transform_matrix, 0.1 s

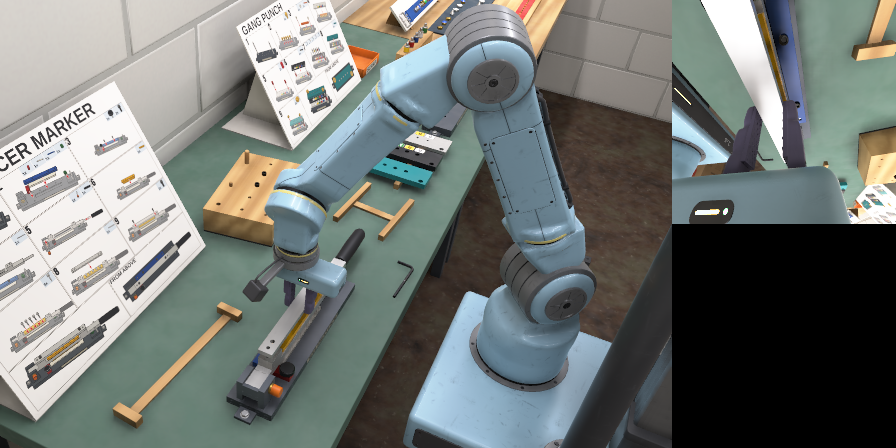R 412 165 950, 1 0 -100, 100 1 1, 23. Base. Camera 85 862 1717, 28 -73 -62, -90 -42 9
matrix: -0.012 1.000 0.006 0.412 1.000 0.012 -0.001 0.165 -0.001 0.006 -1.000 0.950; gripper: 0.023
base: 0.000 0.000 0.000

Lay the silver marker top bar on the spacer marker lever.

matrix: -0.013 1.000 0.002 0.412 1.000 0.013 0.002 0.164 0.002 0.002 -1.000 0.950; gripper: 0.000
